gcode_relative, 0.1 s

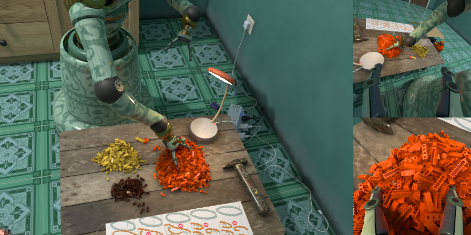R 516 -170 294, 72 -1 -70, 0 -100 0, 83, tips 0 -49 97, 0 51 96. L 330 61 545, 19 -85 -49, -90 -34 26, 83, tips 0 50 96, 0 -49 97. Camera 753 -837 1271, -27 62 -73, 86 49 10

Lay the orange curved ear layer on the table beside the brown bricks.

T1 G91 G1 X0.0 Y0.0 Z0.0 A0.0 B0.0 C0.0 S73.7
T1 M100 (index) 0.0 -1.0 -0.1
